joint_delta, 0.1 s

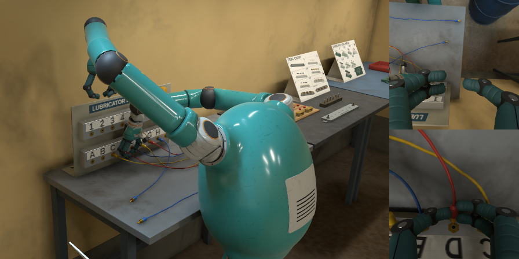R joints 95 22 -74 68 75 -80 -30, 565 41 58, 22 2 -97, -12 99 0, 5, tips 0 -12 130, 12 11 130, -12 10 131. L joints 144 69 -112 80 132 -106 -56, 440 268 385, -13 1 -99, 1 100 1, 24, tips 0 22 129, 12 -20 130, -12 -20 130. Torso joints 472. Base. Camera -756 1201 861, 60 -72 -36, -75 -65 5

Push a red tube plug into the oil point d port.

R502490502470501505480495t500515490i500489494m500487492 L500500500500500500500499t500500500i500500500m500501500 B500500500
